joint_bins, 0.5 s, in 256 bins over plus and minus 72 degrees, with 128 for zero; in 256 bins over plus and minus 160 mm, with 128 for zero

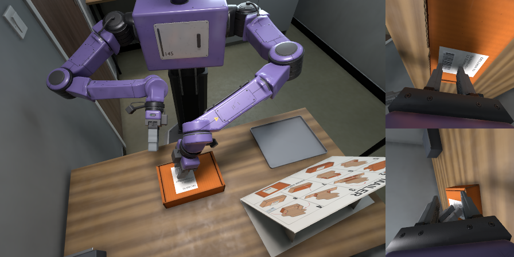R joints 69 47 92 134 -130 -113 28, 497 -119 990, 84 -7 -54, -54 -12 -83, 50. L joints 95 18 74 80 -59 -67 0, 561 -32 933, 10 -33 -94, 97 23 2, 34. Torso joints 771. Base. Camera 839 37 1579, -57 -2 -82, 3 100 -5

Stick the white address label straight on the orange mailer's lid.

128 128 128 128 128 129 128 136 141 161 128 163 132 120 133 93 128 128 128 128
